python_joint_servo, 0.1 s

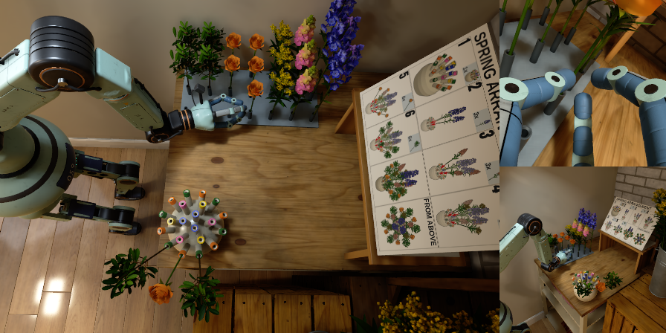R joints -10 39 122 -10 -75 89, 592 151 99, 94 32 -10, 33 -94 1, 17, tips 0 -16 146, 14 9 147, -14 9 147. Torso joints 204. Base. Camera 588 -324 955, 4 32 -95, 100 1 4
arm.servo_j([-0.167, 0.688, 2.124, -0.170, -1.311, 1.558])
arm.gripper.move(0.017)
arm.move_thumb(0.000, -0.016, 0.146)
arm.move_index(0.014, 0.009, 0.147)
arm.move_middle(-0.014, 0.009, 0.147)
torso.move(0.204)
base.move(0.000, 0.000, 0.000)

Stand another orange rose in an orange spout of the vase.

arm.servo_j([-0.169, 0.703, 2.063, -0.175, -1.267, 1.581])
arm.move_middle(-0.015, 0.009, 0.147)
